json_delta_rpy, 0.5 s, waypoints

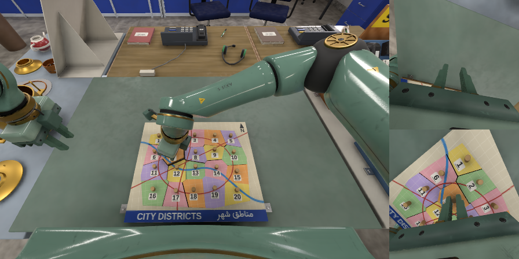R 372 72 45, 6 16 -98, 94 -35 0, 11. L 365 365 127, 0 0 -100, 100 8 0, 29. Base. Head 0 57. Camera 161 0 499, 54 0 -84, 0 -100 0

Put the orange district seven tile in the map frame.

{"right": {"position": {"x": -0.6, "y": -1.3, "z": -12.3}, "rotation": {"roll": 0.0, "pitch": 0.1, "yaw": -0.1}, "grip": 0.00}, "left": {"position": {"x": 0.0, "y": 0.0, "z": -0.1}}, "base": {"forward": 0.2, "left": -0.2, "turn_left": 0.0}}
